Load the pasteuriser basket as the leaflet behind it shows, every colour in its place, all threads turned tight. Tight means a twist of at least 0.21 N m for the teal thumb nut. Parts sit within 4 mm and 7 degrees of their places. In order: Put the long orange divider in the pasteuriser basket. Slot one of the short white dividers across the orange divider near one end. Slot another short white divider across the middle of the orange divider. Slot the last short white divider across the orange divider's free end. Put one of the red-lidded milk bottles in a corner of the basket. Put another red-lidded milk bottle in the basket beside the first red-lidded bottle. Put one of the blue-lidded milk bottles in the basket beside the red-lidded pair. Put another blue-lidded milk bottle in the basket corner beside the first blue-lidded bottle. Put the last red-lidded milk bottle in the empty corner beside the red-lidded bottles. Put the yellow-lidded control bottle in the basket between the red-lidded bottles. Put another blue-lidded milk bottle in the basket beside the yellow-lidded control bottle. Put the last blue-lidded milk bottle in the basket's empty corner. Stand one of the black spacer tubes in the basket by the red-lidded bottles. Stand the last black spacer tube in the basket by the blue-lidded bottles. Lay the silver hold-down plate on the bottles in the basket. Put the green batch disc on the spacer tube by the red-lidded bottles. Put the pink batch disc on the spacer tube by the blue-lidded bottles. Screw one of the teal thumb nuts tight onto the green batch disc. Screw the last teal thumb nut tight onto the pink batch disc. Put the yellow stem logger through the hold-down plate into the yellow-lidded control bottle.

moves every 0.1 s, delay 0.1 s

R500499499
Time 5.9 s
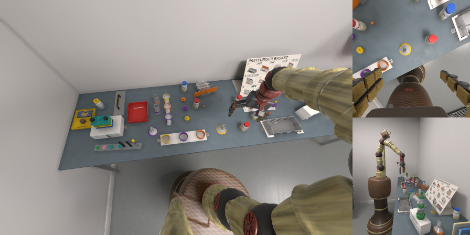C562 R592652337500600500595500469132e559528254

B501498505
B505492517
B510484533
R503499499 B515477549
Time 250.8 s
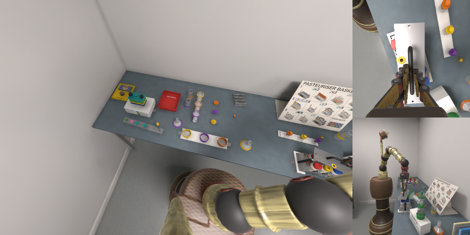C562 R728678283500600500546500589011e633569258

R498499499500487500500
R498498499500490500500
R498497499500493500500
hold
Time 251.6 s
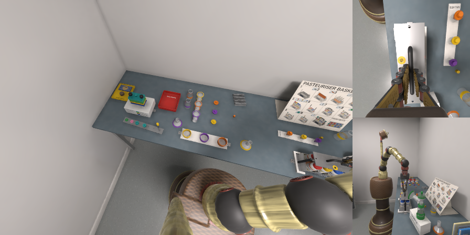C562 R728679283500600500525500597011e633569258

R498501499
R498502499
R498503500
R499503500
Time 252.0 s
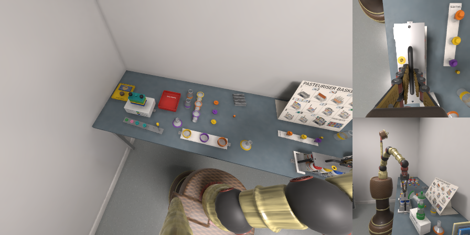C562 R728681283501600500524500597011e633569258

R499503500
R499502499
R498502499
R498502499
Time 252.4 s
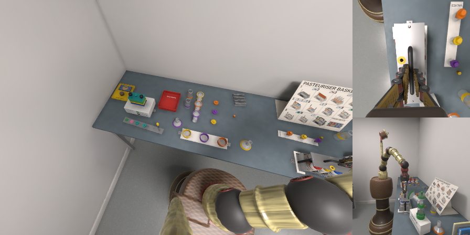C562 R728683283500600500524500597011e634570259

R498503499
R499503499
R499503499
R499502499
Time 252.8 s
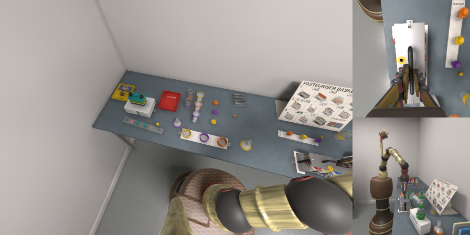C562 R728686283500600500524500597011e634571259

hold
R498497499
hold
hold
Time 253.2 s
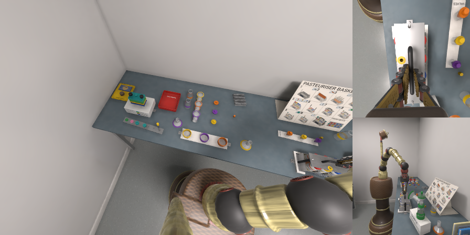C562 R728686283500600500524499597011e635572259

hold
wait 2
R499498500500500500510
hold
hold
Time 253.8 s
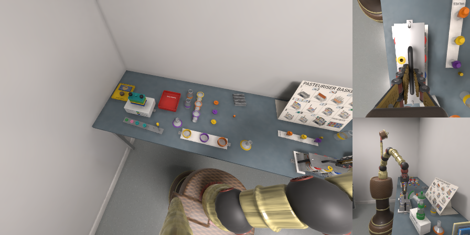C562 R728686283500600500524500597011e635572259

hold
hold
hold
hold
